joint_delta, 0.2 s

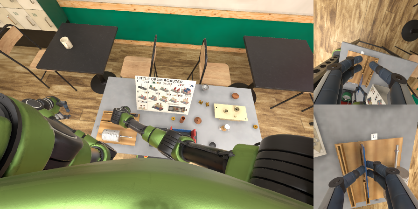R joints -64 24 53 -33 -65 -104, 349 239 91, -12 0 -99, -99 0 12, 0, tips 0 -8 144, 12 6 146, -12 6 146. L joints 64 -1 117 31 -89 134, 307 558 282, 0 0 -100, 98 19 0, 15, tips 0 17 145, 12 -16 147, -12 -16 147. Torso joints 833. Base. Camera 92 10 1007, 40 4 -91, 10 -100 0

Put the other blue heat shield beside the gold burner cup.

R486397696516411457500t500513493i500490495m500490495 L500499502500500500500t500500500i500500500m500500500 B500500500
